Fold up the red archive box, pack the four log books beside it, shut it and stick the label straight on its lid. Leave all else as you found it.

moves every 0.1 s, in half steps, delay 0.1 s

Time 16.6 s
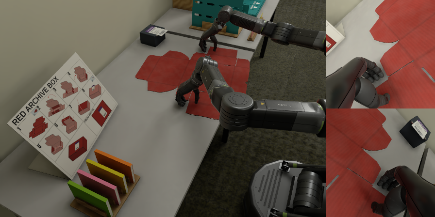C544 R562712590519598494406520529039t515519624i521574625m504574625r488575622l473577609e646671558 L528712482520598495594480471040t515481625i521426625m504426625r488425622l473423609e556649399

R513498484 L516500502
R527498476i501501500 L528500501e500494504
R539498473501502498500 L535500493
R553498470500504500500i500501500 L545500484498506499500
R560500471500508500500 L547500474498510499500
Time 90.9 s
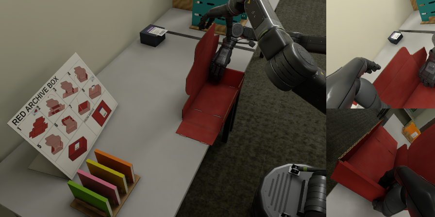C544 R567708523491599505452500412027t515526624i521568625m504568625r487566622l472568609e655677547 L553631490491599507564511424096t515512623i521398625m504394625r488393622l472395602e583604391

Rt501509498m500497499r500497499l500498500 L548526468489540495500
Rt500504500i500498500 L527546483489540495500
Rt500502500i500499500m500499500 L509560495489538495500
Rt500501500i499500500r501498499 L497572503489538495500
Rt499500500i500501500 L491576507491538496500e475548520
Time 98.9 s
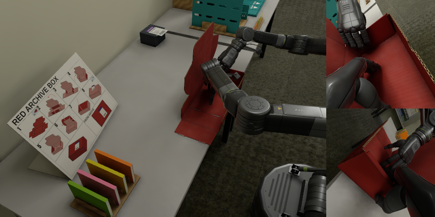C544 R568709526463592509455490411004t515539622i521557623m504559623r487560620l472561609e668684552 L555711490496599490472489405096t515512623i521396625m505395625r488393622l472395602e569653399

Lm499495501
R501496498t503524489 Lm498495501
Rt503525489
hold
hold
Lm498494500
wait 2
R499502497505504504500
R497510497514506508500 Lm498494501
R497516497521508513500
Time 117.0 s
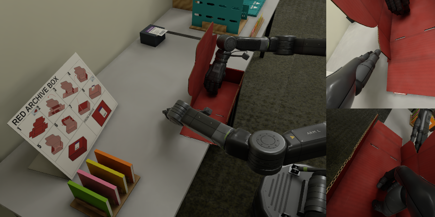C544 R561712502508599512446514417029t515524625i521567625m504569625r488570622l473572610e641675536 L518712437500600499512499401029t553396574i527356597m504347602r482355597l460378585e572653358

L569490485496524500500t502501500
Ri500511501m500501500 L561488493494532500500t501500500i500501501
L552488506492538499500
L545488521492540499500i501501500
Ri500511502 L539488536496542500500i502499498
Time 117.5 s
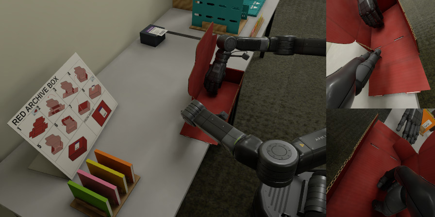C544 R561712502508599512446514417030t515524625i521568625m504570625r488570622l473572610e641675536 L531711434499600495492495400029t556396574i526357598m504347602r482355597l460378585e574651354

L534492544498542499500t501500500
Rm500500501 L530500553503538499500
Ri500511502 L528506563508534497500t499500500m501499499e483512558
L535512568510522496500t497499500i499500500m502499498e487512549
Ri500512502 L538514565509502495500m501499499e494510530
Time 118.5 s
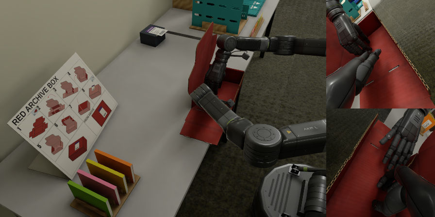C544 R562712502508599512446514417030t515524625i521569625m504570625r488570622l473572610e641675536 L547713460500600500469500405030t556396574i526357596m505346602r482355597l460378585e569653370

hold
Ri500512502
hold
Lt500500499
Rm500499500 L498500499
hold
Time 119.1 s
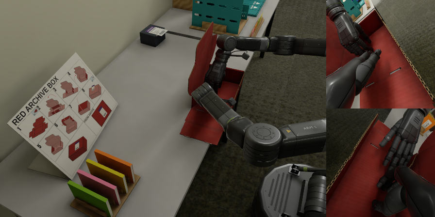C544 R562712502508599512446514417030t515524625i521569625m504570626r488570622l473572610e641675536 L547713461500600500470500405030t555396575i526357596m505346602r482355597l460378585e569653370

Ri499512502 Ll499500500
L500500500
hold
Ri500513501m500501500 Ll499500500
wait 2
L502498501
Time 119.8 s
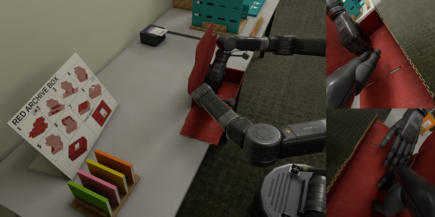C544 R562712502508599512446514417030t515524625i521569625m504570626r488570622l473572610e641675536 L547714461500600500470500405030t555396574i526357596m505346602r482355597l460377585e569653370

hold
hold
Ll500499500
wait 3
Ll500501501
Ri499513501 L503496488
L510490454
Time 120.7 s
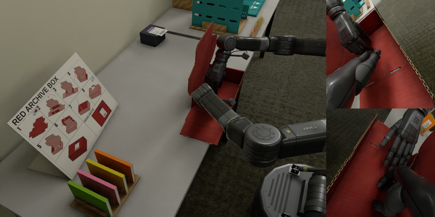C544 R562712502508599512446514417030t515524625i521569625m504570626r488570622l473572610e641675536 L547713461500600500470500404030t555396574i526357596m505346602r482355597l460377586e569653370

L518484419497500501500l499499499
L524478395492500503500
L525476387485502505500e534472412
L523474386483504504500e535470421
L523472386481504503500
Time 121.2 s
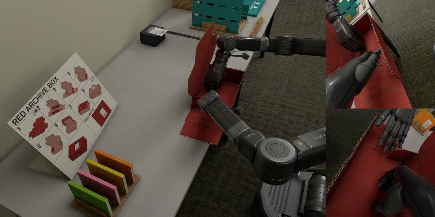C544 R562712502508599512446514417030t515524625i521569625m504569625r488570622l473572610e641675536 L551710442498600495470495405030t555396574i526357596m505346602r482355597l460377585e574650353

L524476384481504505500t502500500
Ri500513502 L527474386481500505500
L538478392483494504500t501500500i501501501
L553484409486486503500
L566494445490478503500i502501502
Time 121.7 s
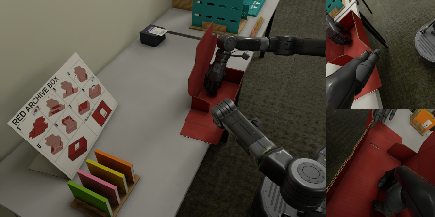C544 R562712502508599512446514417030t515524625i521569625m504569625r488570622l473572610e641675536 L557704413494598481470480407029t555396574i525357597m505346602r482355597l460377585e586646333

L567502489496476500500i500499500
L550504527498482499500
L522500546e477488525
Ri500512502 L485496546498500499500
L457492536498506499500
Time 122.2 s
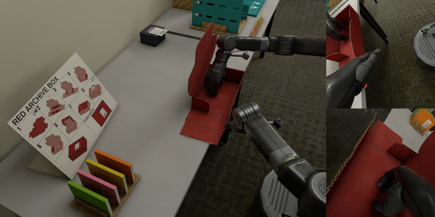C544 R562712502508599512446514417030t515524625i521570625m504570626r488570622l473572610e641675536 L570704410496597476485476404030t555396574i527356597m505346602r482355597l460377585e592647327

L438492529496508500500
L433490531496508500500
L436492539495510502500
L443492548495510502500e457488567
L454492559495510502500r498500500e460484572
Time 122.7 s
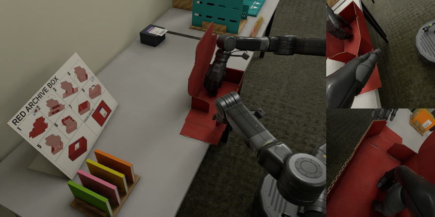C544 R562712502508599512446514417030t515524625i521569626m504570626r488570622l473572610e641674536 L556702418495596473479473406030t555396574i527356597m505346602r484355598l460377585e582645339

L466490568495510502500
L479490571494512504500
L494492573492514503500
L506492574491516505500m499499499
L520490573492516503500
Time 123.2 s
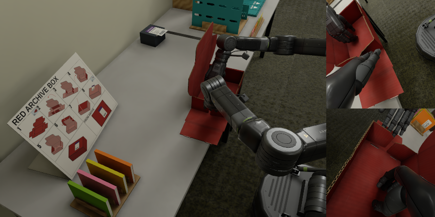C544 R561712502508599512446514417030t515524625i521569626m504570626r488570622l473572610e641674536 L548700434490595469470468410029t555396574i527356597m505347603r482355598l460377585e573642358

L532492563494512504500m499499498r501500500e488482562
L538494550i500502502m499500500
Ri500513501 L526496526499502502500
Ri500513501 Li501501500
Li501498497m500501500
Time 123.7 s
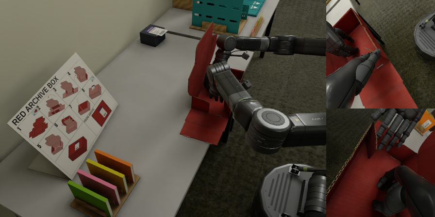C544 R562712502508599512446514417030t515524625i521569626m504570626r488570622l473572610e641674536 L554699447485593466464463415028t555396574i526360601m504346602r483355598l460377585e570639370

Li501497496
Li501496495
L502498501
Li502497496
hold
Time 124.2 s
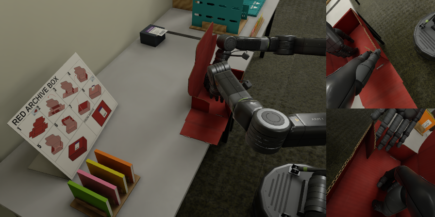C544 R562712502508599512446514417030t515524625i521569625m504570625r488570622l473572610e642674536 L554699447485593466464463415029t555396574i526357596m504347602r483355598l460377585e570639370

Li502497497
Li501497497
Li501499499
Li501501501
Li500502502
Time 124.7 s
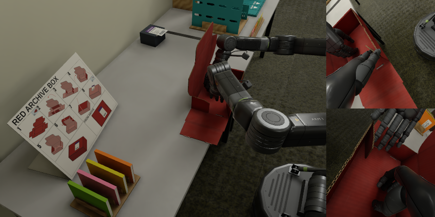C544 R562712502508599512446514417030t515524625i521569625m504570625r488570622l473572610e642674536 L554699447485593466464463415031t555396574i527354593m504347602r483355598l460377585e570639370

hold
Li500501502
hold
Ri499512502 L496496488i501501502
L489492469i501500500
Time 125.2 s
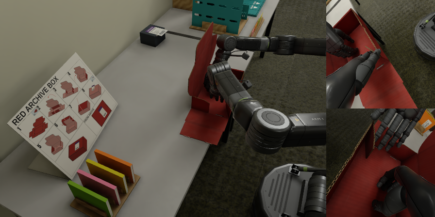C544 R562712502508599512446514417030t515524625i521570625m504570625r488570622l473572610e642674536 L554699447485593466464463414030t555396574i526355596m504347602r483355598l460377585e570639370

L481490456i501500500
L480490453i501501500
L484490465509502495500i501501500
L491490481522502488500i501498497
Ri500513501 L492492492535500484500i500497496
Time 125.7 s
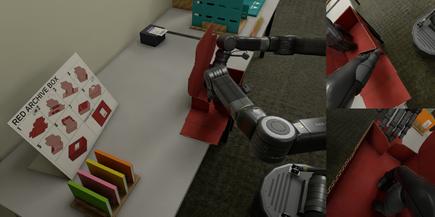C544 R562712502508599512446514417030t515524625i521569626m504570626r488570622l473572610e641674536 L551697439486594468463465414028t555396574i527359600m504347602r483355598l460377585e572640363

L493494495537500483500i500497496
L492494494537500483500e512528460
L493494495537502483500e513526462
L493494495537500485500
L493494495537500483500
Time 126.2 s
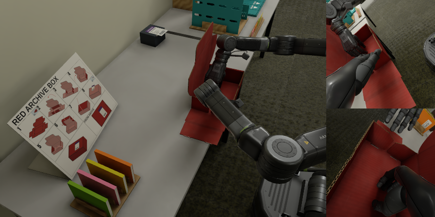C544 R562712502508599512446514417030t515524625i521569625m504569625r488570622l473572610e641675536 L549696438500600497459497409028t555396574i527359600m504347602r483355598l460377585e575647352

L493494495537500483500
L493496495537502483500
L493496495537502483500
L493498495537500483500
L494496498537500485500
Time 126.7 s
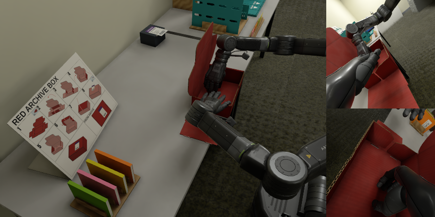C544 R562712502508599512446514417030t515524625i521569625m504570625r488570622l473572610e641675536 L548695438514595529461532414028t555396574i527359600m504347602r483355598l460377585e578655346

L494498498537500485500
L494498498537502483500e508550501
Rm500499500 L495500496535502482500
L494498498537502483500e509560510
L494498498537500483500
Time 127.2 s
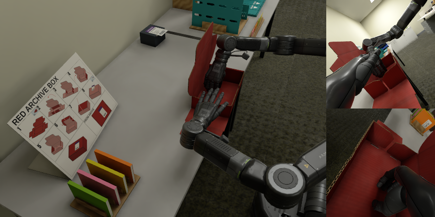C544 R562712502508599512446514417030t515524625i521569625m504569625r488570622l473572610e641675536 L547694438527578556467562429028t555396574i527359600m504347602r483355598l460377585e580666345

Ri500513502 L496500498527500487500e508548512
Rm500501500
hold
hold
hold
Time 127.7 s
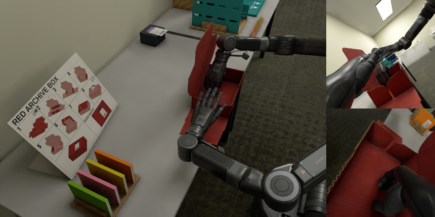C544 R562712502508599512446514417030t515524625i521569626m504570625r488570622l473572610e641675536 L546693438533564569473577442028t555396574i527359600m504347602r483355598l460377585e581675347

hold
hold
L503498503
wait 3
Lt501501501i499500500l500499498
Lt514512507i498506506m501503504r500501501
Lt523539524i497518515m500516514r501507507l501500500
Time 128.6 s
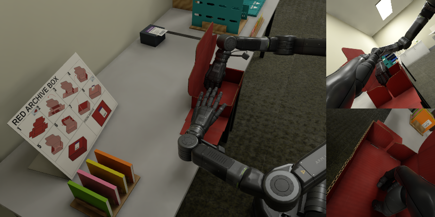C544 R562712502508599512446514417030t515524625i521569626m504570625r488570622l473572610e641675536 L546693438533564569473577442028t556396574i527359601m504347602r483355598l460377585e581675347

Lt508567540i496527519m500529519r503519516l504505506
Lt470586542i497524514m500534515r504523517l508511511
Ri500513501 Lt441578525i498514507m500528510r503523513l509513511
Lt451547507m500517504r502516508l506509507
Lt474522498r501512505l503504503
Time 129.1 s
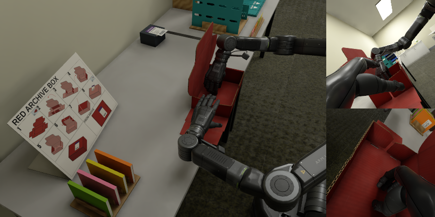C544 R562712502508599512446514417030t515524625i521569625m504570625r488570622l473572610e641675536 L546693438533564569473577442086t543490626i522392623m504386624r487381617l468388597e581675347

Lt490508497l502503502
Lt496504499l502503502
L508506492503494499500t498495501i500509501m500505500r500506500l502506504
L520518473510480497500t499488501i500514501m500511500r500511500l501509505e541522448
L529530456514470497500t500484501i500514500m500512500r500511500l500509505e569538422
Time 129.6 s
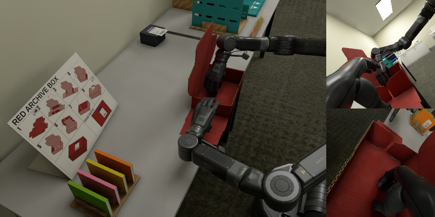C544 R561712502508599512446514417030t515524625i521569625m504570625r488570622l473572610e641675536 L546693438532564570473577442096t515511623i521397625m504395625r488394622l472396602e582675346

Ri500512502 L533530451516466498500t500488500i500512500m500512500r500511500l500507503e582546421
L532528455514468497500t500488500i500513500m500512500r500511500l500507503e583548435
L530528458514470497500t500487500i500513500m500512500r500511500l500508502e587550447
L530530458514470497500t500488500i500511500m500512500r500511500l500511502e590552455
L529542462514470497500t500490500i500505500m500512500r500512500l500514501e590558470
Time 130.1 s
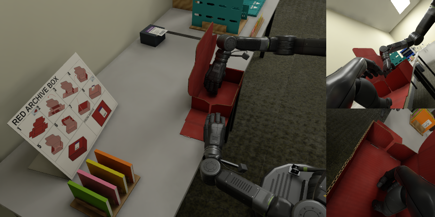C544 R561712502508599512446514417030t515524625i521569625m504570625r488570622l473572610e641675536 L552700427513554583490584447055t515488624i521421625m504416625r488414622l472410609e600685329

L526564468512472496500t500498500i500503500m500505500r500510500l500511500e591570488
L512570486508480497500t500498500m500504500l500503500e565574516
L492560508i500502500m500501500l500502500e527568539
L473536524t501487498i500507499m500504499e495552550
L464514529t500498500i500501500m500501500e481538551
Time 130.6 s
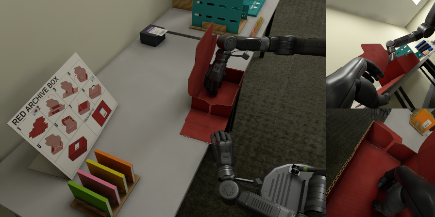C544 R562712502508599512446514417030t515524625i521569626m504570625r488570622l473572610e641675536 L556713422497547588501588453038t515480624i521427625m504427625r488427622l472423610e618701328

L471490523500502500500i500498500e483524536
L484468513t499505501e489514521
L493454506500504500500e495508513
L497446507504504502500e494508515
L497446512504506500500e491512522
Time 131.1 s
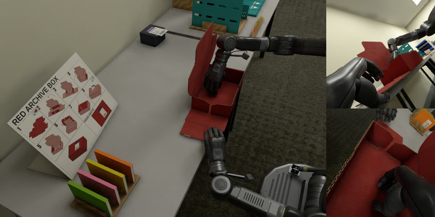C544 R561712502508599512446514417030t515524625i521569626m504570625r488570622l473572610e641675536 L550711426499547588501588453036t515478625i521428625m504428625r488427622l472425610e615707336

L495448517504506500500e487514527
L490448524504508500500e474508531
L487448531504512500500
Ri499513501 L487452536504516500500t500498499
L487454538504518500500
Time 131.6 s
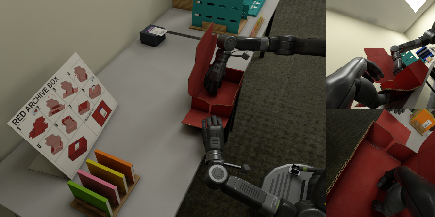C544 R561712502508599512446514417030t515524625i521569626m504570625r488570622l473572610e641675536 L548698430505543590498590457038t515480625i521428625m504428625r488427622l472425610e609709343

L490456541504518500500
L491456544506518500500
L492460546507516499500t500497500
Ri500513502 L491464548510516497500
L494466552510518497500
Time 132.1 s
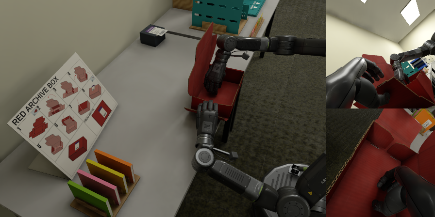C544 R562712502508599512446514417030t515524625i521569625m504570625r488570622l473572610e641675536 L546687441520538590492592463037t515479624i521428625m504428625r488427622l472425610e596706356

L498468553512518498500
L504472554510516497500e469488554
L510476554510516497500
L513478553510510497500
L516482556510504497500t499499500
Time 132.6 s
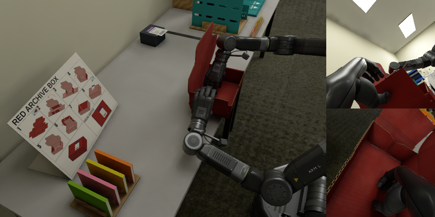C544 R562712502508599512446514417030t515524625i521569625m504570625r488570622l473572610e641674536 L546680452533531589490595471036t516478624i521428625m504428625r488427622l472425610e590704368

L518488557508500497500
L519494558505500498500
L518500551t499500500
L514504538503500499500
L510510523
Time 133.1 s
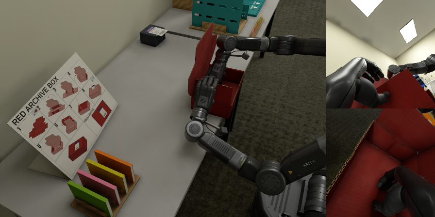C544 R562712502508599512446514417030t515524625i521569625m504570625r488570622l473572610e641674536 L550678466535525590491597477035t515478624i521428625m504428625r488427622l472425610e590706377

L507520516e504506506
L503524508497500501500
L501526498t500502500
L496524490492500503500t500505501
Ri500512501 L495524485490500504500t500507501
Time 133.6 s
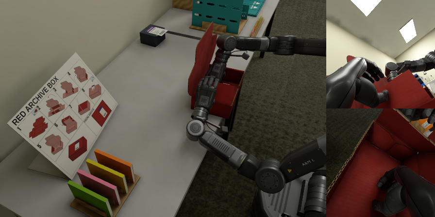C544 R562712502508599512446514417030t515524625i521569625m504570625r488570622l473572610e641675536 L551682469536525590491597477031t515473623i521428625m504428625r488427622l472425610e590707379

L496518488490500504500t500509501
Lt499510501
L500506500t499510501
Lt500511502
hold
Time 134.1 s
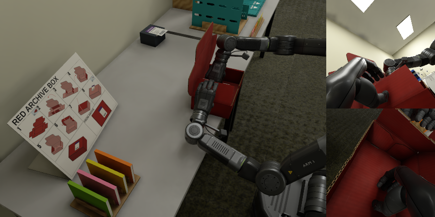C544 R562712502508599512446514417030t515524625i521569625m504569625r488570622l473572610e641675536 L550685466535530589489595472033t515475623i521428625m504428625r488427622l472425610e590706377

L501504503496500500500t500503501i500502500m500503500r500504500l500503500
L501508503482500506500t500500501i500504500m500504500l500504500
L502510501469500511500t500502500i500499500m499500500
Ri501512502 L500512500463500515500t500494499i500503500m500502500
L500512500462500514500t501487497i500508499m500504499
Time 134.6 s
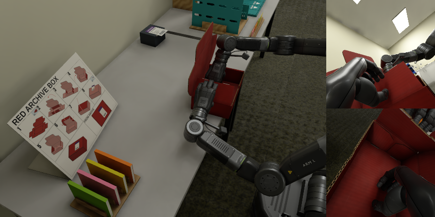C544 R561712502508599512446514417030t515524625i521569625m504569625r488570622l473572610e641675536 L550686466533543584484590460026t516470623i521429625m504430625r488431622l472428610e588703374

L500512500462500514500t501485496i500511498m500506499
Ri500512502 L500510500461498516500t499510502i500499500m500499500e474456474
L500510500461500516500e474454479
L498512499466500514500i500494502m500497501
L496514498485500505500i500497501
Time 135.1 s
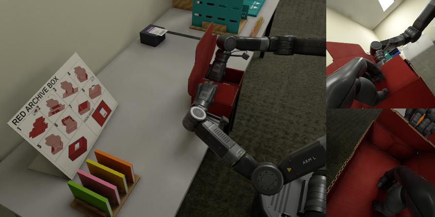C544 R561712502508599512446514417030t515524625i521569625m504570625r488570622l473572610e641675536 L549690465526571565474570434026t515472624i521431625m504432625r488431622l472428610e582694369

Ri500512502 L495520496505498498500
R504514502 L495526496523500490500
L494528498531500489500i499503500
L496532500528500490500i499504500
L496530505i500504500m500502500
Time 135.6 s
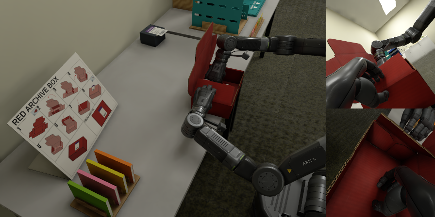C544 R561712502508599512446514417030t515524625i521569626m504570625r488570622l473572610e641675536 L548695464529561574478579443031t515475624i521430626m504429626r488431622l472428610e585698371

L500520511493500501500
Ri500512501 L500508511477500508500i500503499m500505499
L500502506477498508500i500503499m500505499
Lm500505499
L499504502
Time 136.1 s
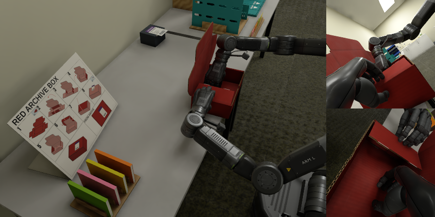C544 R562712502508599512446514417030t515524625i521570626m504570625r488570622l473572610e641675536 L548697466527568568475573437030t515475624i521432625m504430626r488431622l472428610e583697371

L499504502500500500500m500505499
Lm500506498
hold
hold
L499502502490500503500
